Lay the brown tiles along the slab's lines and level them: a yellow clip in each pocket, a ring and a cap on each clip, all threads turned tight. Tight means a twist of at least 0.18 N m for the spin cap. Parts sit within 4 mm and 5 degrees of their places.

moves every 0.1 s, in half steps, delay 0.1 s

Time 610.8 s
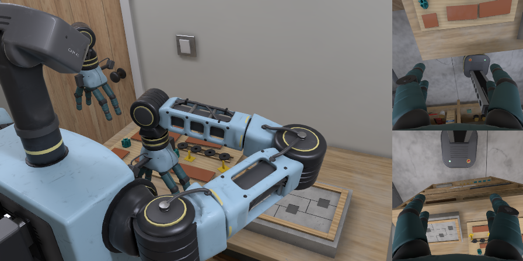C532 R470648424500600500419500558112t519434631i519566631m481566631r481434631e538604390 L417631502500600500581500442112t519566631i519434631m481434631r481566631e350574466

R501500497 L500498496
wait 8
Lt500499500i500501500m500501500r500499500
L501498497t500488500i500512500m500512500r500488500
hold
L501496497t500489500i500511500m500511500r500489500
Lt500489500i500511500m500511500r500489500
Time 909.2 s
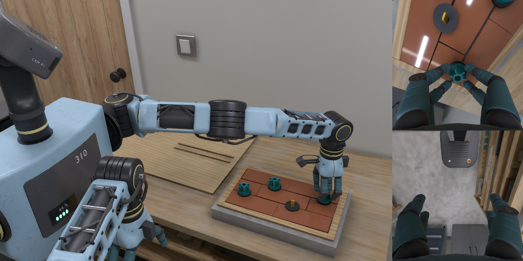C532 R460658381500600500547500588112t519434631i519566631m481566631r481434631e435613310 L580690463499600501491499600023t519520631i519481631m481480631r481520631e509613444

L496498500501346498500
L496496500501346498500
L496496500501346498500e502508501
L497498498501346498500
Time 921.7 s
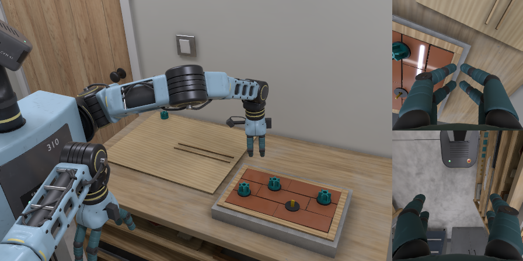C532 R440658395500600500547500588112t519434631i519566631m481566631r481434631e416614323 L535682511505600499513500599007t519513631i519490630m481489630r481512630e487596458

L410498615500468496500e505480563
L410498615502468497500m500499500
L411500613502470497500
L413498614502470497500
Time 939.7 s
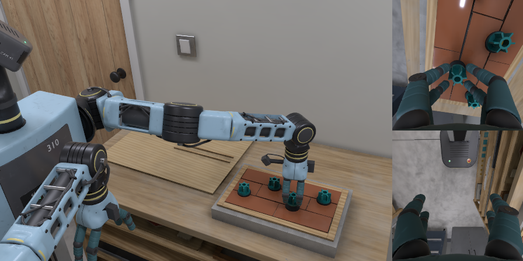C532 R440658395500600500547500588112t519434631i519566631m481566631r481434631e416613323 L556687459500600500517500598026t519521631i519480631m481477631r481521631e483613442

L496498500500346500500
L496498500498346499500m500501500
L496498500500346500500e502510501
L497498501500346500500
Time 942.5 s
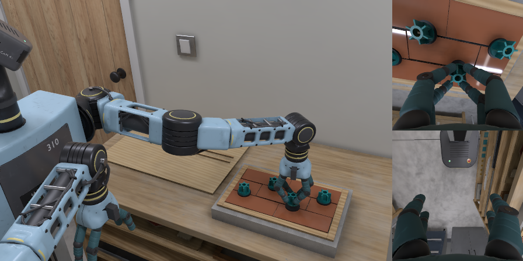C532 R440658395500600500547500588112t519434631i519566631m481566631r481434631e416613323 L556687458500600500595500469010t519517631i519491632m481483631r481511632e482618441

L497500501500570500500t500490496i500514492m500517493r500484492
L497498501501606498500t500492497i500513493e503496502
L497496501501634498500t500493498i500512495m500511496r500487494
L496496500501648498500t500494498i500511495m500510496r500487494
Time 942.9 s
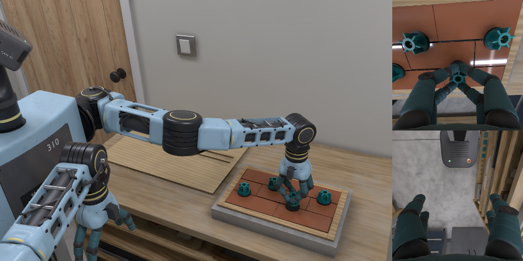C532 R441658395500600500547500588112t519434631i519566631m481566631r481434631e416613323 L556687459500600500580500440000t519510629i519496629m481492628r481506630e482618441

L496496500500654500500
L497498498500654500500i500512494r500486493e504496505
L496498500500654500500
L496496500500654500500
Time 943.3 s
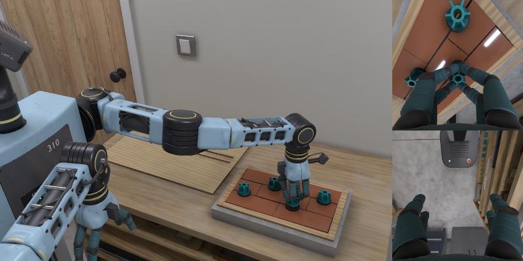C532 R441658395500600500547500588112t519434631i519566631m481566631r481434631e416613323 L556688459500600500506500400000t519510629i519496629m481492629r481506630e482618441

L496498500500656500500e502496504
L496498500500656500500
Re498498499 L496496500500656500500e503492506
Re500506500 L496496500500654500500
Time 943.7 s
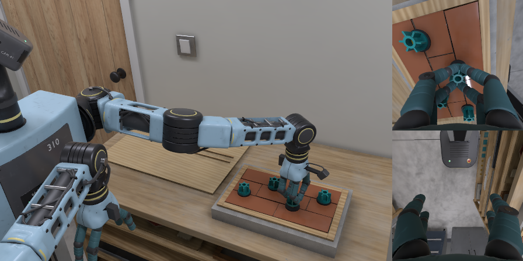C532 R441658395500600500547500588112t519434631i519566631m481566631r481434631e416613323 L556688459500600500426500433000t519510629i519496629m481492629r481506630e483616441

L496496500500654500500
L496496500500654500500
L496498500500654500500e505496507
L496498500500654500500
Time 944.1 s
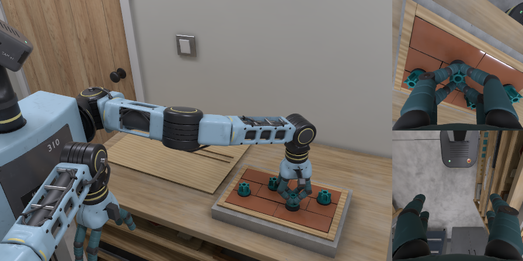C532 R441658395500600500547500588112t519434631i519566631m481566631r481434631e416613323 L556688458500600500401500515000t519510629i519496629m481492629r481506630e483615441

L496498500500654500500
L496498500500656500500e502492508
L496498500500656500500
L496496500500654500500
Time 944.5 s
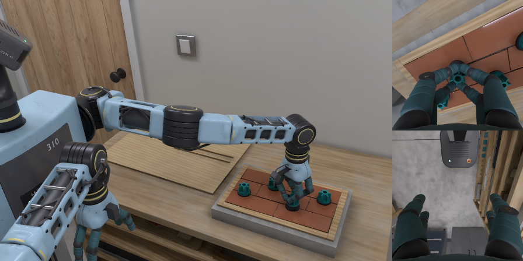C532 R440658395500600500547500588112t519434631i519566631m481566631r481434631e416613323 L556688458500600500450500587000t519510629i519496629m481492629r481506630e483614442

L497496501500648500500
L497496501500638500500t500495498e502492508
L496496502500618500500t500498499i500506497m500505498r500493497
L495496501501592498500t500499500i500500499m500501500r500500499
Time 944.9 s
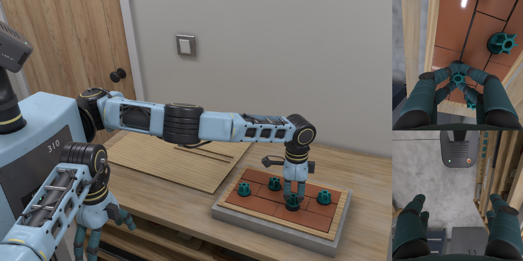C532 R441658395500600500547500588112t519434631i519566631m481566631r481434631e416613323 L556688458500600500533500594000t519510629i519496629m481492629r481506630e483613443

L496498500501564498500t500502500i500498500m500498500r500502500
L496498500501542498500t500504500i500496500m500496500r500504500
L497498501500518500500t500509500i500489500m500491500r500511500
L497498501500494500500t500507501i500486500m500491501r500513500
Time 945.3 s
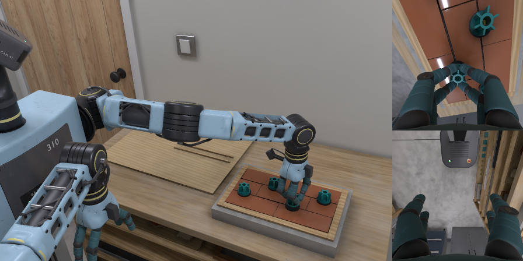C532 R440658395500600500547500588112t519434631i519566631m481566631r481434631e416613323 L556688458500600500571500571003t519512629i519492630m481490629r481509630e483612443

L497498501500460500500i500489501
L497498501500426500500t500502501i500494501m500496501r500505500
L497498498500394500500r500501501e503508502
L497498498500370500500t500501501m500498501
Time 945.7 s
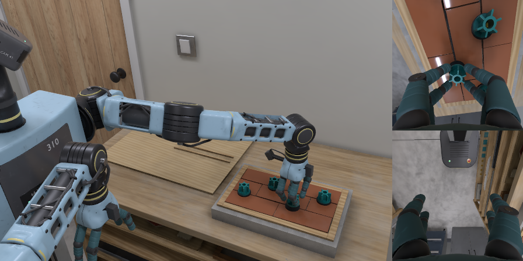C532 R440658395500600500547500588112t519434631i519566631m481566631r481434631e416613323 L556688459500600500559500581022t519519630i519480630m481482630r481521630e483612443

L496498500500356500500
L496498500500348500500
L497498501498346499500e502510501
L497498501498346499500
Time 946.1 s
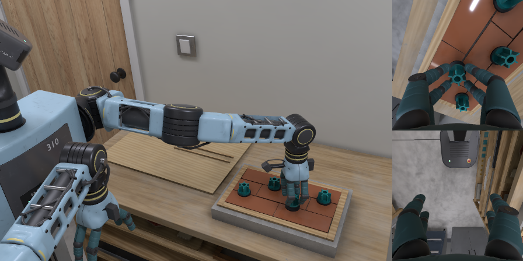C532 R440658395500600500547500588112t519434631i519566631m481566631r481434631e416613323 L556688459500600500485500599024t519520631i519480631m481480631r481520631e483614442

L497498501498346499500
L497498501500346500500e502508504
L496500500500344500500
L497498501500346500500
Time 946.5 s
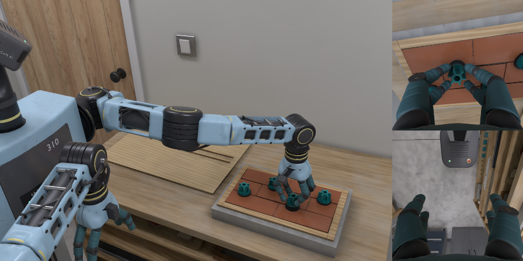C532 R440658395500600500547500588112t519434631i519566631m481566631r481434631e416613323 L556688458500600500413500550024t519520631i519480631m481480631r481520631e483615441

L497498501498346499500
L498498499498346499500e502508501
L496498500498346499500
L496498500500346500500
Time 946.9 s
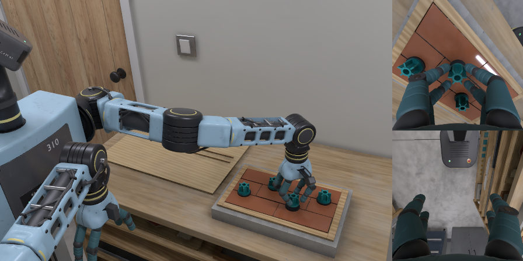C532 R440658395500600500547500588112t519434631i519566631m481566631r481434631e416613323 L556688459500600500407500464024t519520631i519480631m481480631r481520631e483617441

L496498500500346500500e502506501
L498498499500346500500
L498498499500344500500
L497498501500344500500e501504503
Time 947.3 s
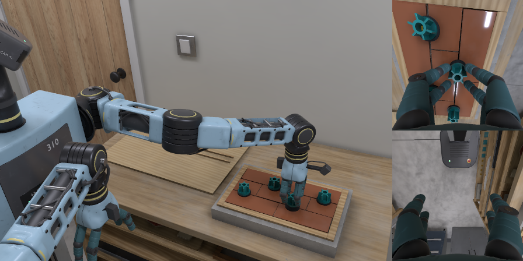C532 R440658395500600500547500588112t519434631i519566631m481566631r481434631e416613323 L556688458500600500470500405024t519520631i519480631m481480631r481520631e483617441

L497498501500346500500
L497498501500346500500
L496498500500358500500
L496498500500380500500e503500502
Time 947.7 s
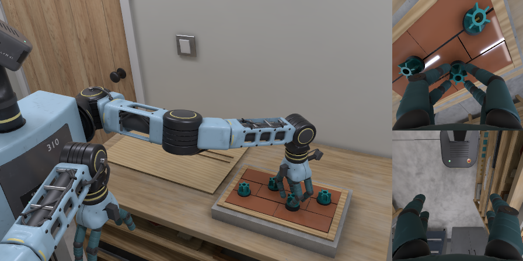C532 R440658395500600500547500588112t519434631i519566631m481566631r481434631e416613323 L556688459500600500556500417024t519520631i519480631m481480631r481520631e483618441

L497500498500410500500t500495500i500504500m500505500r500494500
L498498499500440500500
L497498501500466500500t500495500i500504500r500494500
L497498501500484500500t500495500i500504500m500505500r500494500
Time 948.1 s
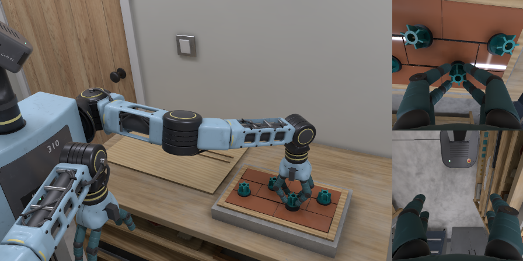C532 R440658395500600500547500588112t519434631i519566631m481566631r481434631e416614323 L556688458500600500593500462018t519517631i519482631m481483631r481517631e483618441

Lt500495500i500504500m500505500r500494500
Lt500495500i500504500r500494500
Lt500495500i500504500m500505500r500494500
Lt500495500i500504500m500505500r500494500
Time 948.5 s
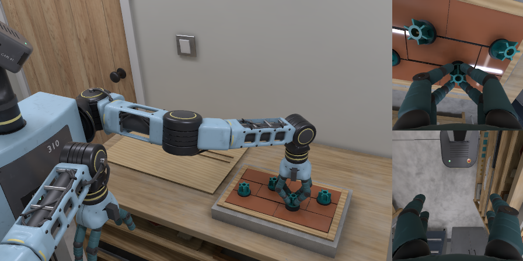C532 R440658395500600500547500588112t519434631i519566631m481566631r481434631e416614323 L556688459500600500595500469010t519512631i519486631m481487631r481511631e483618441

L496498500500504500500t500495500i500504500m500505500r500499499
L496498500500524500500i500504500m500505500r500500499
L496498500500550500500t500500499i500504500m500500499
L496498500501590498500t500497499i500502499m500503499r500494498
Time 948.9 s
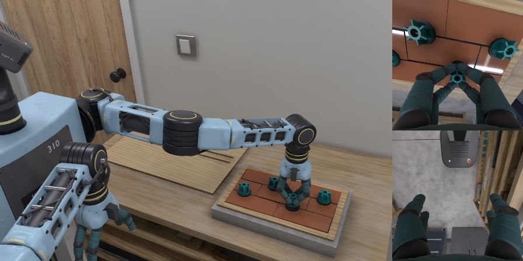C532 R440658395500600500547500588112t519434631i519566631m481566631r481434631e416614323 L556688458500600500594500466000t519507632i519490631m481492631r481509632e483618441

L497498501501622498500t500493497i500509496m500508496r500486495e502496501
L497498501501642498500t500489495i500514493m500514494r500481492
L497498501500652500500t500489494i500516492m500515492r500481491
L496498502500654500500
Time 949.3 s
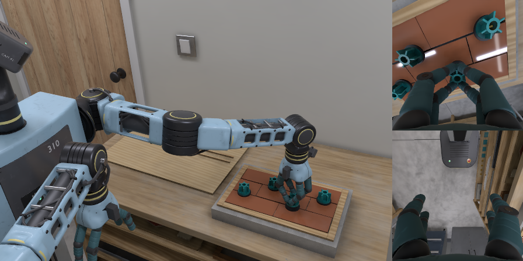C532 R440658395500600500547500588112t519434631i519566631m481566631r481434631e416614323 L556688458500600500558500418000t519505631i519491631m481494631r481508631e482618441

L496498502500654500500t500490495e504494505
L497498501500654500500r500483491
L497498501500654500500m500514493
L497498501500656500500
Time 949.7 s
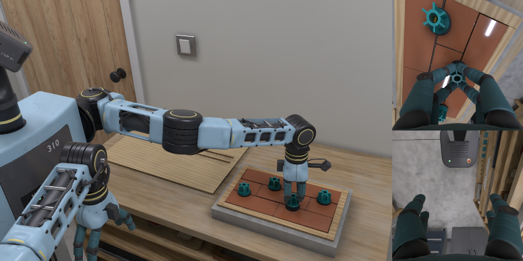C532 R440658395500600500547500588112t519434631i519566631m481566631r481434631e416613323 L556688458500600500473500404000t519504630i519491631m481494630r481507631e483617441

L496498500500656500500e502496504
L496498500500656500500
L497498501500654500500
Re498500499 L497498501500654500500e503494506
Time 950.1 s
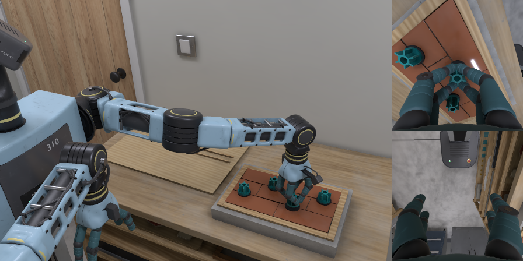C532 R440658395500600500547500588112t519434631i519566631m481566631r481434631e416613323 L556688458500600500408500461000t519504630i519491631m481494630r481507631e483617441

L497498501500654500500
L496498500500654500500t499491496
L496498500500654500500e503492506
L496498500500654500500
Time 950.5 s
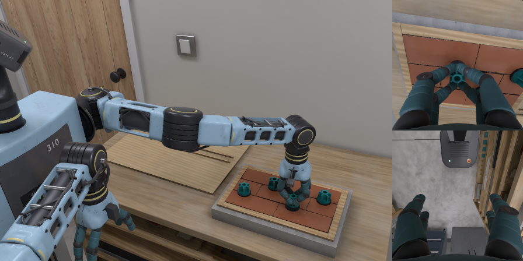C532 R440658395500600500547500588112t519434631i519566631m481566631r481434631e416613323 L556689459500600500412500547000t519505630i519491631m481494630r481507631e483616442

L496498500500654500500
L496498500500656500500e503496506
L497498498500654500500
L497498498500644500500e502492508
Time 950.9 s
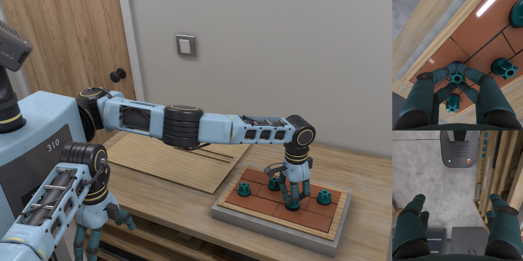C532 R441658395500600500547500588112t519434631i519566631m481566631r481434631e416613323 L556689459500600500481500598000t519505631i519491631m481494630r481507631e483614442

L496498500500630500500t500493497i500513494m500511495r500487494
L496498500500604500500t500498499i500504498m500504498r500495498
L496498500500578500500t500501500i500499500m500499500r500501500
L496498500500552500500t500503500i500497500m500497500r500503500
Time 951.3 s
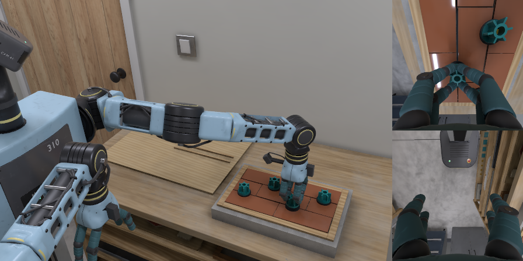C532 R440658395500600500547500588112t519434631i519566631m481566631r481434631e416613323 L556689459500600500555500583000t519505631i519491631m481494631r481508632e484613443

L496498500500530500500t500505500i500495500m500495500r500505500
L496498500500504500500t500515500i500486500m500485500r500512499
L497498501501480498500t500517499i500490500m500483500
L497498501500444500500t500515499i500495500m500484500r500507499e501504503
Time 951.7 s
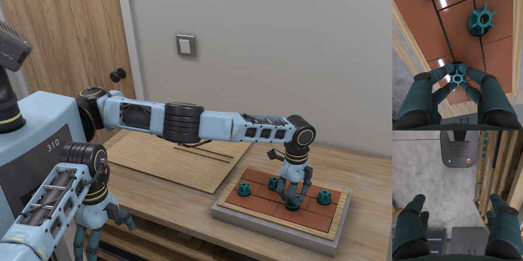C532 R440658395500600500547500588112t519434631i519566631m481566631r481434631e416613323 L556689458500600499573500569010t519511631i519485631m481489630r481513632e484613443

Re499508497 L497498501500410500500t500504500m500491500
L496498500500380500500t500498501m500501501
L497498501500360500500t500496501e498510499
L497498498500352500500m500505500
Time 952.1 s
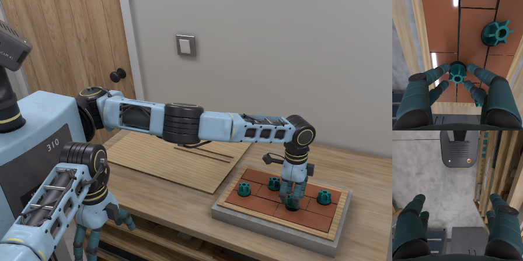C532 R440658395500600500547500588112t519434631i519566631m481566631r481434631e416613323 L556689459500600500537500593027t519523631i519480631m481475631r481520631e483613443

L498498499500346500500m500503500
L497498501500346500500e501506503
L497498501500346500500
L497498501500346500500
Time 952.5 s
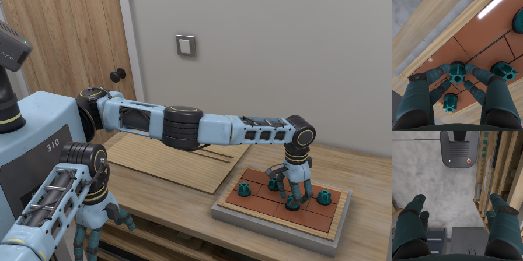C532 R440658395500600500547500588112t519434631i519566631m481566631r481434631e416614323 L556689458500600500453500588024t519520631i519480631m481480631r481520631e483615442

L496498500498346499500
L496498500498346499500e501510498
L497498501498346499500
L497498501500346500500e503506502
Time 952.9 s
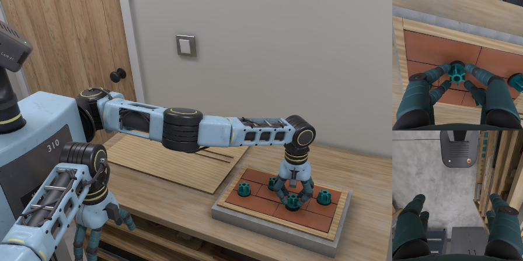C532 R440658395500600500547500588112t519434631i519566631m481566631r481434631e416614323 L556689459500600500402500519024t519520631i519480631m481480631r481520631e483616441

L497500501500346500500
L497498501500346500500
L498498499500346500500e501504503
L497498498500344500500
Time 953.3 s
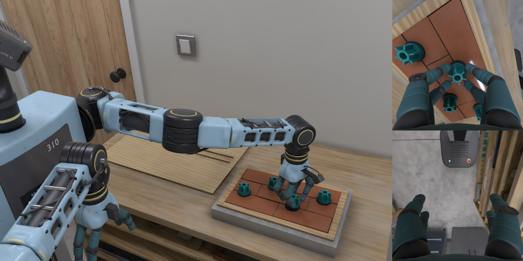C532 R440658395500600500547500588112t519434631i519566631m481566631r481434631e416613323 L556689459500600500424500435024t519520631i519480631m481480631r481520631e483617441

L497498501500344500500
L497498501500346500500
L497498501500346500500e502504504
L496498500500346500500
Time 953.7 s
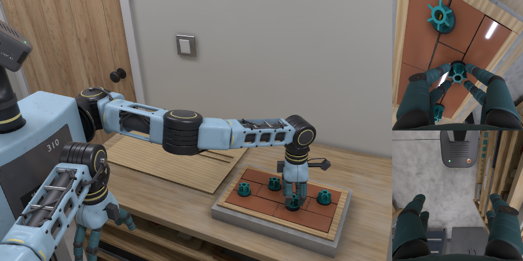C532 R440658395500600500547500588112t519434631i519566631m481566631r481434631e416613323 L556689459500600500503500400024t519520631i519480631m481480631r481520631e483618441

L496498500500348500500
L496498500500368500500
L498498499500394500500t500495500i500505500m500505500r500496500
L498498499500426500500e500498504
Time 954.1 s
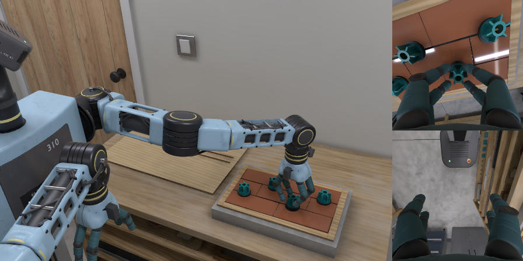C532 R440658395500600500547500588112t519434631i519566631m481566631r481434631e416613323 L556689459500600500578500438024t519520631i519480631m481480631r481520631e483619441

L497498501500454500500t500495500i500505500m500505500
L497498501500476500500t500494500i500505500m500505500r500496500
Lt500500499i500505500m500501500r500496500
Li500505500r500496500
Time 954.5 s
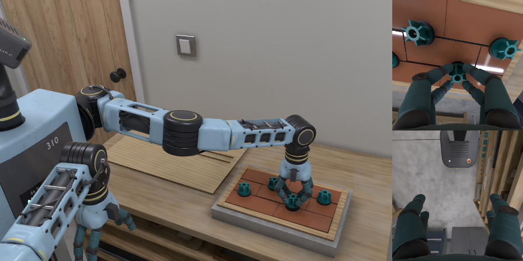C532 R440658395500600500547500588112t519434631i519566631m481566631r481434631e416613323 L556689459500600500595500468014t519515632i519485631m481484631r481516631e483619441

Li500505500r500496500
Li500505500r500496500
Lt500501500i500505500r500496500
L496498500501512498500t500499500i500503499m500504499r500498499
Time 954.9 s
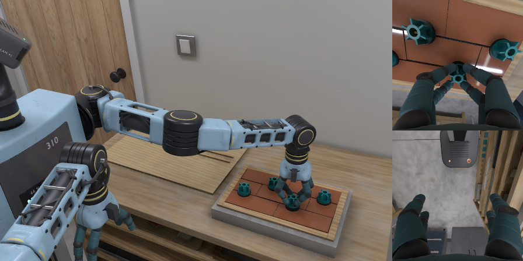C532 R440658395500600500547500588112t519434631i519566631m481566631r481434631e416613323 L556689458500600500595500469010t519517631i519490631m481484632r481512631e483619441

L496498500501534498500t500495499i500508496m500510497r500493497
L496498500501570498500t500491497i500513493m500515494r500487494
L497498501500608500500t500491496i500514492m500515493r500486493
L497498501500634500500t500493497i500513493m500512494r500487494e501496505
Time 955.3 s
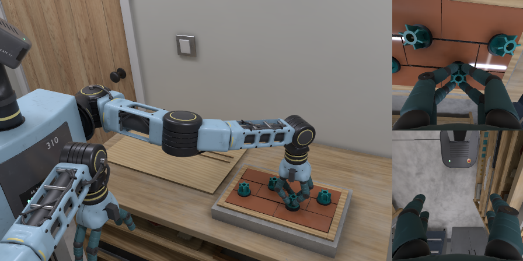C532 R440658395500600500547500588112t519434631i519566631m481566631r481434631e416613323 L556689459500600500589500454001t519512630i519495630m481491629r481508630e482619441

L498498499500648500500i500512494m500511495
L497496498500654500500m500510496
L497496498500656500500e501494505
L497498498500654500500
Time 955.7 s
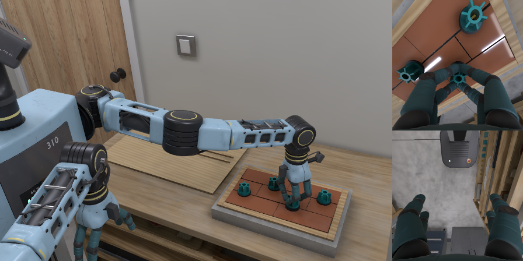C532 R440658395500600500547500588112t519434631i519566631m481566631r481434631e416613323 L556689459500600500528500404000t519511629i519496629m481493629r481507629e483619441

L497498498500654500500
L496498500501654498500
L496498500498654499500e504498505
L496498500498654499500
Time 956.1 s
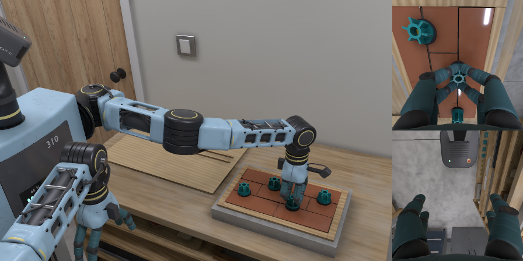C532 R441658395500600500547500588112t519434631i519566631m481566631r481434631e416612323 L556689459500600500443500418000t519511629i519496629m481493629r481507629e483618441

L496496500500654500500
L494496499500656500500e504496505
L494496499500656500500
L494498499500656500500e501490505
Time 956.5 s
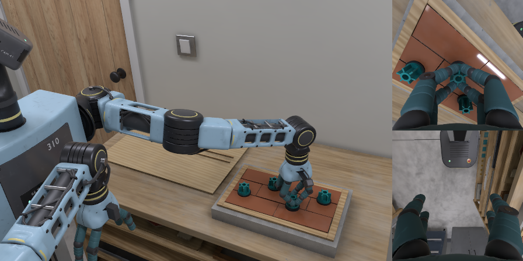C532 R441658395500600500547500588112t519434631i519566631m481566631r481434631e416613323 L556689458500600500400500493000t519511629i519496629m481493629r481507629e483617441

L496498500500654500500t500495499m500511495
L495498501501654498500
L495498501500654500500e504496505
L495498501500654500500
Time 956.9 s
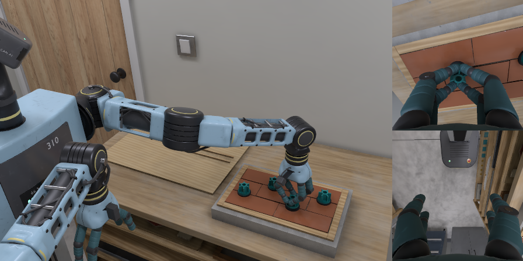C532 R440658395500600500547500588112t519434631i519566631m481566631r481434631e416613323 L556689458500600500424500566000t519511629i519496629m481493629r481507629e483616442

L496498502500654500500
Re498500499 L496498502500648500500e505494507
L496498502501638498500
L497498501501618498500t500498499i500506497m500506497r500494497
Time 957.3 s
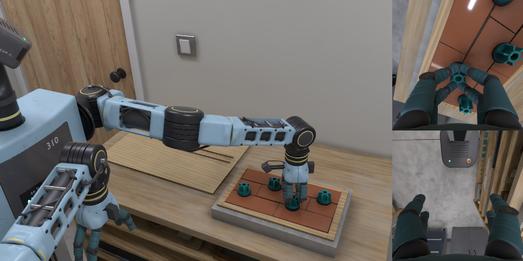C532 R440658395500600500547500588112t519434631i519566631m481566631r481434631e416613323 L556690458500600499514501599000t519510629i519496629m481493629r481507629e483615442

L497498501501592498500t500501500i500499500m500499500r500499500
L497498501500564500500t500502500i500498500m500498500r500502500
L497498501500542500500t500504500i500496500m500496500r500504500
L497498501500518500500t500508500i500488500m500491500r500509500
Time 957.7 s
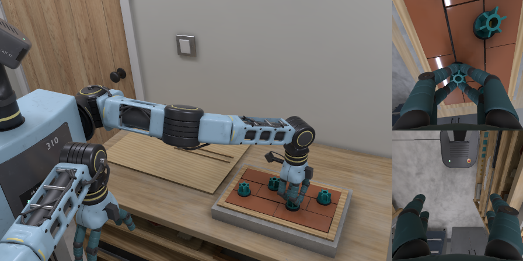C532 R440658395500600500547500588112t519434631i519566631m481566631r481434631e416612323 L556690458500600500564500577000t519511629i519495630m481492629r481508630e483614442

L497498501500494500500t500506501i500486500m500491501r500511500
L496498500500462500500t500505501i500488501m500492501r500509501
L496498500500426500500t500502501i500494501m500495501r500505501e501500503
L496498500500394500500m500497501
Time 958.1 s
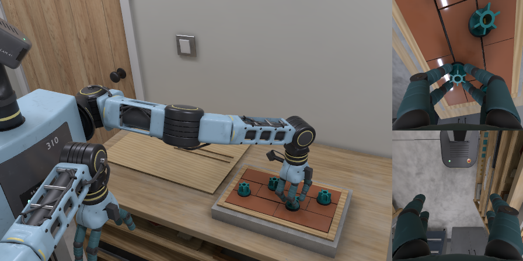C532 R440658395500600500547500588112t519434631i519566631m481566631r481434631e416612323 L556690459500600500568500573021t519518630i519482630m481483630r481518630e483615442

L498498499500368500500t500501501
L497498501500354500500
L498498499500348500500e500508500
L496498500500346500500
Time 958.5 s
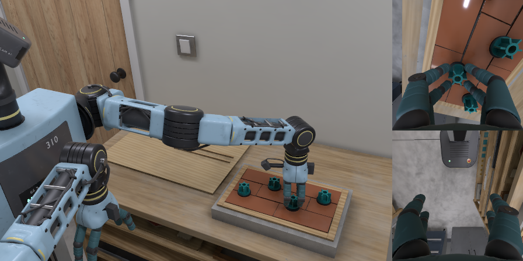C532 R440658395500600500547500588112t519434631i519566631m481566631r481434631e416612323 L556690459500600500506500600024t519520631i519480631m481480631r481520631e483615442

L497498501500346500500
L497498501500346500500
L497498501498346499500e503504502
L497498501498346499500
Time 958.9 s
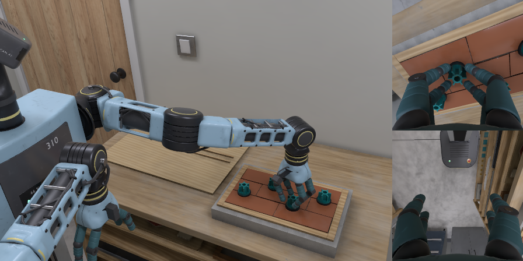C532 R440658395500600500547500588112t519434631i519566631m481566631r481434631e416612323 L556690459500600500426500568024t519520631i519480631m481480631r481520631e483617442

L496498500498346499500
L497498501500346500500
L498498499500346500500e504508505
L498498499500346500500
